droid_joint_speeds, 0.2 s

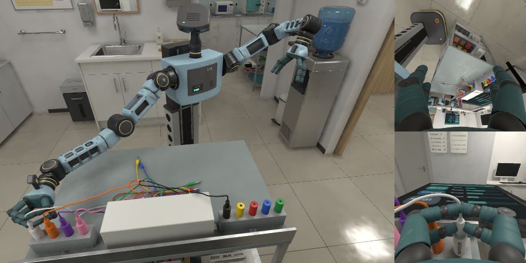R joints 25 54 73 28 80 -51 -6, 392 -868 141, 88 -47 -4, -47 -88 3, 0, tips 19 -4 107, 19 5 108, -19 11 107, -19 -11 107. L joints 146 51 -124 86 -37 93 31, 451 230 365, -1 -41 -91, 100 -3 0, 112, tips 19 66 131, 19 -66 131, -19 -66 131, -19 66 131. Torso joints 687. Base. Camera 991 -684 734, -66 49 -57, 60 80 -1

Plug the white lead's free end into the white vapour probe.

[0.00, 0.00, 0.00, 0.00, 0.00, 0.00, 0.00, 1.00, 0.000, 0.000, 0.000, 0.000, 0.000, 0.000, 0.000, 0.000, 0.000, 0.000, 0.000, 0.000, 0.00, 0.00, 0.00, 0.00, 0.00, 0.00, 0.00, 0.00, 0.000, 0.000, 0.000, 0.000, 0.000, 0.000, 0.000, 0.000, 0.000, 0.000, 0.000, 0.000, 0.000, 0.000, 0.000, 0.00]
